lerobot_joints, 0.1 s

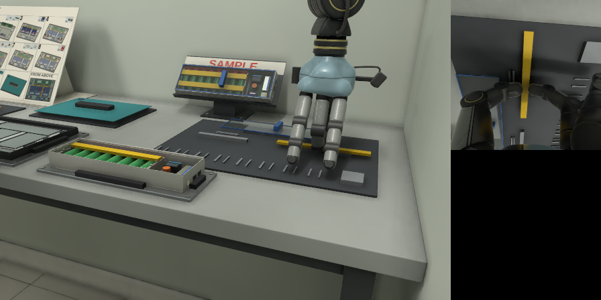R joints -28 59 -38 78 36 57 116, 849 67 17, -2 -4 -100, -68 -73 4, 9, tips 0 -18 158, 30 125 157, 0 14 160, -30 124 157. Torso joints 449. Base. Camera 397 -522 269, 37 86 -34, 92 -39 2
{"j1.pos": -27.7, "j2.pos": 58.6, "j3.pos": -38.3, "j4.pos": 78.4, "j5.pos": 36.4, "j6.pos": 57.2, "j7.pos": 115.8, "grip.pos": 6, "thumb_x.pos": 0.0, "thumb_y.pos": -17.8, "thumb_z.pos": 158.0, "index_x.pos": 30.3, "index_y.pos": 124.6, "index_z.pos": 157.0, "middle_x.pos": 0.0, "middle_y.pos": 14.1, "middle_z.pos": 160.2, "ring_x.pos": -30.3, "ring_y.pos": 123.9, "ring_z.pos": 157.4, "t1.pos": 449.1, "forward.pos": 0.0, "left.pos": 0.0, "turn_left.pos": 0.0}

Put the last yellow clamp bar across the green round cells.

{"j1.pos": -27.7, "j2.pos": 58.6, "j3.pos": -38.3, "j4.pos": 78.4, "j5.pos": 36.4, "j6.pos": 57.2, "j7.pos": 115.8, "grip.pos": 3, "thumb_x.pos": 0.0, "thumb_y.pos": -15.8, "thumb_z.pos": 157.0, "index_x.pos": 30.3, "index_y.pos": 117.8, "index_z.pos": 162.7, "middle_x.pos": 0.0, "middle_y.pos": 11.6, "middle_z.pos": 158.4, "ring_x.pos": -30.3, "ring_y.pos": 117.9, "ring_z.pos": 162.3, "t1.pos": 449.0, "forward.pos": 0.1, "left.pos": 0.0, "turn_left.pos": 0.0}
